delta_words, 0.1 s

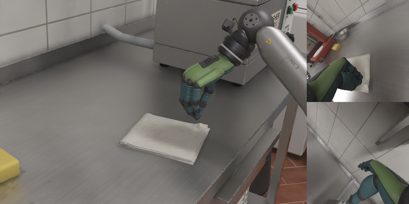R -26 75 1244, 0 100 0, -97 0 26, 96, tips 15 -12 123, 21 106 124, 4 106 125, -13 107 122, -28 104 102. L 120 405 849, 1 100 0, 98 -1 19, 0, tips 13 -40 124, 22 -49 125, 4 -50 125, -13 -51 122, -28 -53 109. Camera 1313, 3 42 91, 100 -7 0

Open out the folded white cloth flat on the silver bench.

R right 0 L right 4 down 11 near 1 open 5t501507500i502488502m500491501r500491501l499491501
